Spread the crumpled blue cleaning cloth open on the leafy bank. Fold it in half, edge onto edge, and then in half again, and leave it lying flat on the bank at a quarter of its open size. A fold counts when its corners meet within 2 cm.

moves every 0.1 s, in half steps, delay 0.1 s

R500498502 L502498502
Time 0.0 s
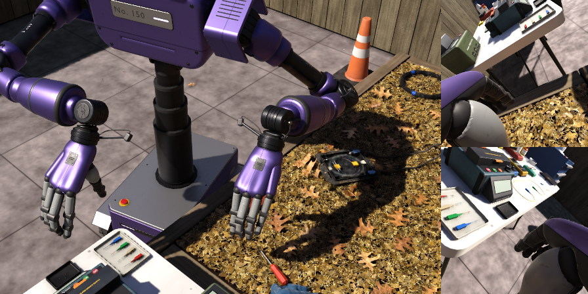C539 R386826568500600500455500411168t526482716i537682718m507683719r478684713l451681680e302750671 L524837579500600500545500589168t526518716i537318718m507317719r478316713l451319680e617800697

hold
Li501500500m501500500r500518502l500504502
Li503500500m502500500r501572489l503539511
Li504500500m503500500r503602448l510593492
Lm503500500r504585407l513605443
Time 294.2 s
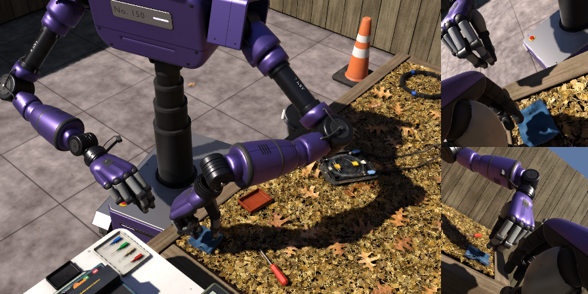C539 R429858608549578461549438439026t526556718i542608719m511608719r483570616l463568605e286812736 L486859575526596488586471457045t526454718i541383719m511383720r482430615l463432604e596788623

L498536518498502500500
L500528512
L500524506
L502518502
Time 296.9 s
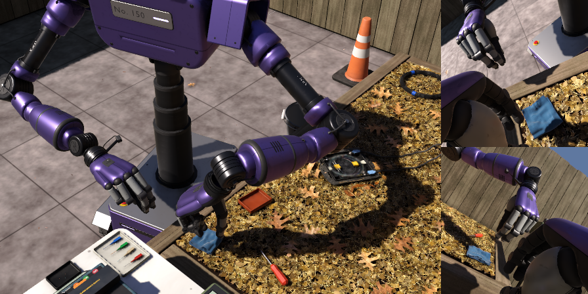C539 R429859607549578461550438439026t526556718i542608719m511608719r483570616l463568605e285811735 L491843564519598490587479456044t526454718i541383719m511383720r482430615l463432604e600779620

L506484490
hold
hold
hold
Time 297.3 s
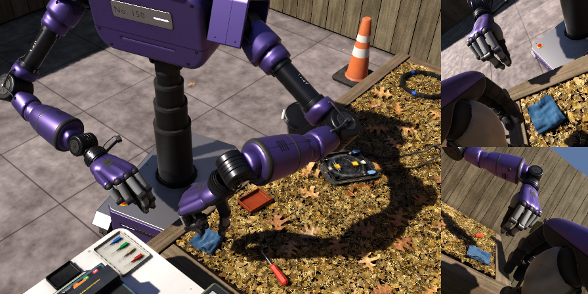C539 R429859607549578461550438439026t526556718i542608719m511608719r483570616l463568605e285811735 L492839561518598491587480456044t526454718i541383719m511383720r482430615l463432604e600778619

R500492506502500500500t500496500i500504500m500504500 L504492504t500504500i500495500m500496500
R498486512502502500500t500487500i500513500m500513500 L510486504500498500500t500512500i500487500m500487500
R494476518504504502500t500480500i500519500m500520500 L516476506500496502500t500520500i500480500m500480500
R492470526506504502500t501475500i499521500m500522500 L524468508502494504500t500524500i500476500m499477500
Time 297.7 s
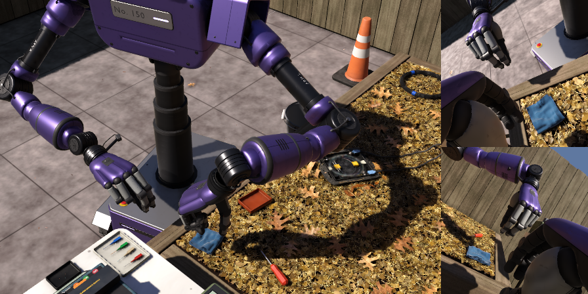C539 R429857609549579462549439438043t526548718i542617719m511617719r483570616l463568605e285811736 L493838562519598491588479457061t526462718i541374719m511374720r482430615l463432604e602776620

R488460530508506502500t500474500i500525500m500523500 L530460508502492504500t500526500i500475500m500475500e510492504
R486456534510506502500t500478500i500522500m500522500 L532456510502490502500t500520500i500480500m500480500
R488454536510506502500i500515500 L534454512502490502500i500489500
R488454534510506502500 L536452512502490502500
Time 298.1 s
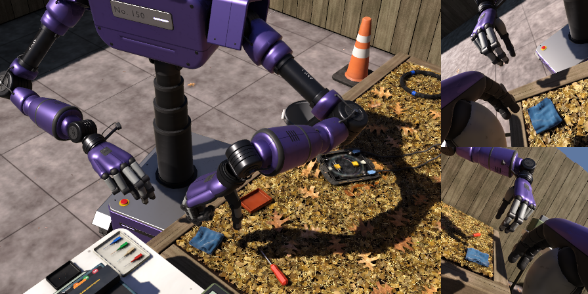C539 R426850614546581464547443432098t526520718i542644720m511643719r483570616l463568605e282811740 L498830563516598492590482461116t526489718i541346720m511347720r482430615l463432604e607771623

R488456536510506502500 L534452512502492502500
R488454534510506500500 L534456510504492502500
R490460530510504500500 L532460510504492502500
R492466526510502502500 L530466510502492502500
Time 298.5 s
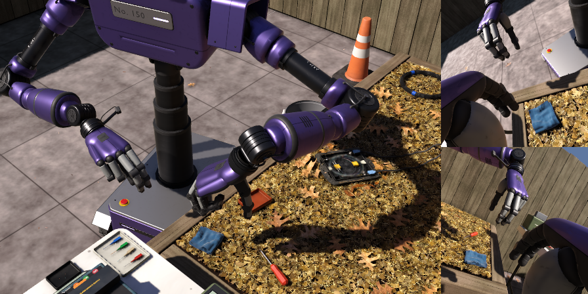C539 R422840622544584468543449426110t526514718i541650720m511650719r483570616l463568605e280810744 L504820565514599494593485467124t526493718i541343720m511343720r482430615l463432604e616761627

R494474520506502502500 L526476508502494500500
R498484514504500500500 L518486506
R500494508 L512496504502498498500
R502498502
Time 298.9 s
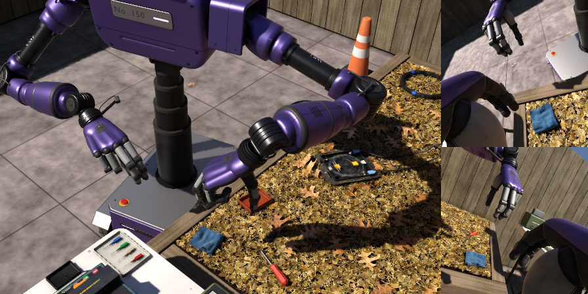C539 R420835626543585471541453422110t526514718i541650720m511650719r483570616l463568605e277808744 L508814567512599495595487471124t526493718i541343720m511343720r482430615l463432604e621753631

hold
L504498504
hold
L504498504
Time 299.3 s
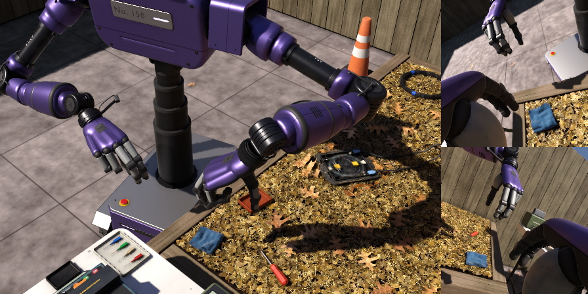C539 R421835626543586471542453422110t526514718i541650720m511650719r483570616l463568605e277807743 L509814567513599496595486471124t526493718i541343720m511343720r482430615l463432604e621754630

L506498504
L506498506
hold
hold
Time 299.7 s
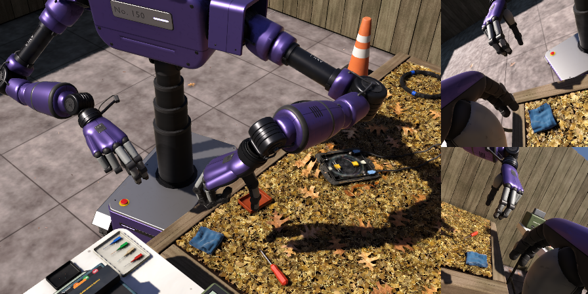C539 R421835626543586471542453422110t526514718i541650720m511650719r483570616l463568605e277807743 L509814567513599496595486471124t526493718i541343720m511343720r482430615l463432604e621753630

hold
hold
hold
hold
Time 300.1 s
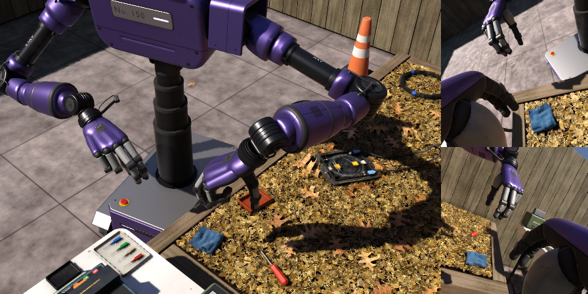C539 R421835626543586471542453422110t526514718i541650720m511650719r483570616l463568605e277807743 L509814567513599496595486471124t526493718i541343720m511343720r482430615l463432604e621753631

hold
hold
hold
hold
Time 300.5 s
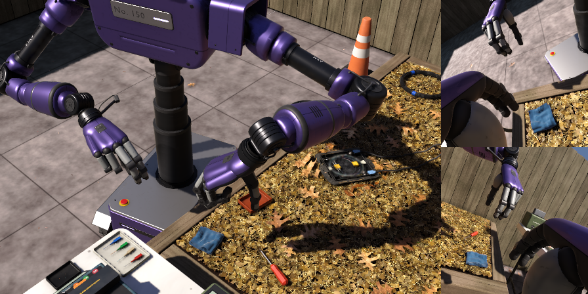C539 R421835626543586471542453422110t526514718i541650720m511650719r483570616l463568605e277807744 L509814567513599496595486471124t526493718i541343720m511343720r482430615l463432604e621753631

done
